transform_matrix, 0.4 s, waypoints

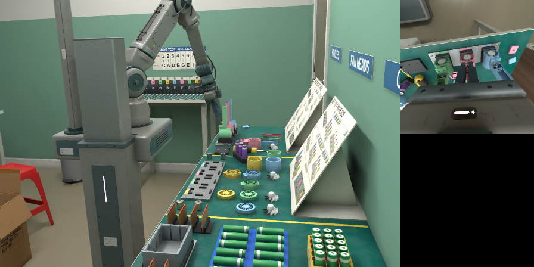R 489 -261 926, 13 -22 -97, 99 -1 14, 6. Base. Camera -1285 -548 1285, 95 20 -24, 20 -98 -4
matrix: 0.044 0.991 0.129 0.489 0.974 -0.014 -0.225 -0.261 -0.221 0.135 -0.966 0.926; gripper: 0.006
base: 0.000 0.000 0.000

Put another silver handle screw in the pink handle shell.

matrix: 0.045 0.990 0.133 0.490 0.974 -0.014 -0.227 -0.269 -0.223 0.139 -0.965 0.914; gripper: 0.000
